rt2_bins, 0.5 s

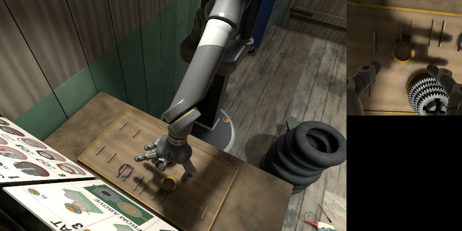R 684 178 98, 16 -2 -99, 2 -100 3, 87, tips 0 -56 176, 30 123 158, 0 54 178, -30 123 158. Camera 1004 364 861, -55 -31 -77, -51 86 2

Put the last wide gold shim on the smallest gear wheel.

0 133 130 114 127 130 135 108 128 128 128 128 128 128 128 128 128 128 129 127
